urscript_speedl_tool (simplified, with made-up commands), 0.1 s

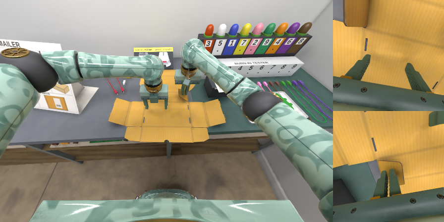R 93 423 421, -1 100 0, -100 -1 -2, 6. L -48 432 337, 1 100 0, 100 -1 -1, 80. Base. Head 0 54. Camera 469, 0 81 58, 100 0 0

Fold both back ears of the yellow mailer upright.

right: speedl(in_tool([0.000, -0.083, -0.146, 0.00, 0.00, 0.00]), a=5)
right: rq_move(237)
left: speedl(in_tool([0.033, -0.028, -0.153, 0.00, 0.00, 0.00]), a=5)
left: rq_move(70)
set_base([0.000, 0.000, 0.00])
set_head([0.00, 0.00])
